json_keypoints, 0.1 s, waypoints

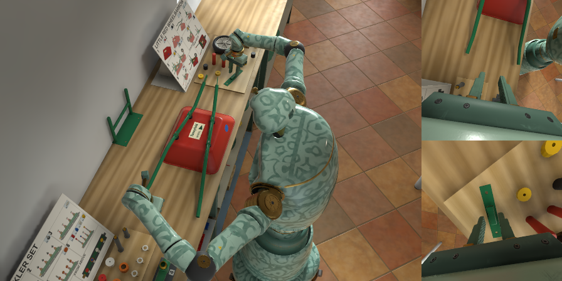R 414 -608 866, 3 9 -100, 94 -35 0, 29. L 474 297 1042, -1 -42 -91, -100 0 0, 30. Base. Camera 69 920 2391, 17 -57 -80, -96 -30 0
{"right": {"points": [410.6, -617.9, 986.0, 391.3, -599.0, 866.5, 437.5, -616.3, 866.5]}, "left": {"points": [474.7, 347.7, 1151.3, 448.8, 297.3, 1042.5, 499.3, 297.1, 1042.3]}, "base": [0.0, 0.0, 0.000]}

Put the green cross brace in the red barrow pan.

{"right": {"points": [409.8, -618.3, 965.3, 391.3, -599.6, 845.7, 437.6, -616.5, 846.1]}, "left": {"points": [474.7, 346.9, 1152.1, 448.8, 296.5, 1043.4, 499.2, 295.9, 1043.4]}}
